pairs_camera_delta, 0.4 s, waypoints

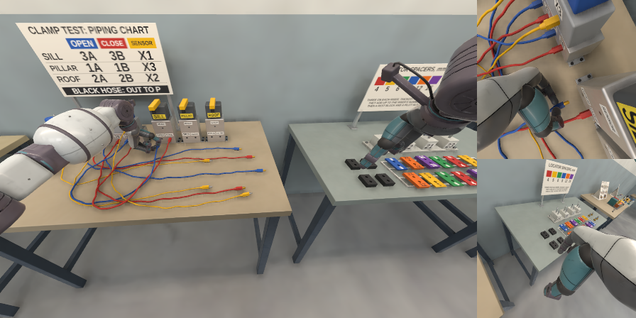R 363 -9 436, -18 66 73, 83 -30 47, 60, tips 22 3 153, 21 113 154, 9 54 92. L -410 -59 848, 65 36 66, 72 -55 -41, 2, tips 25 -39 134, 28 -66 136, 9 -55 80. Base. Head -4 40. Camera 531, 0 -77 -64

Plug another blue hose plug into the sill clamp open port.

R: position x=+0 y=+0 z=+0 grip=+1 thumb thumb_x=+0 thumb_y=+0 thumb_z=+0 index index_x=+0 index_y=+0 index_z=+0 middle middle_x=+0 middle_y=+0 middle_z=+0 | L: position x=-6 y=-20 z=+26 rotation rx=+0.2 ry=+1.9 rz=+2.1 grip=-2 thumb thumb_x=+1 thumb_y=-5 thumb_z=-2 index index_x=+1 index_y=+4 index_z=-2 middle middle_x=+0 middle_y=+0 middle_z=+0 | base forward=+0 left=+0 turn_left=+0.0
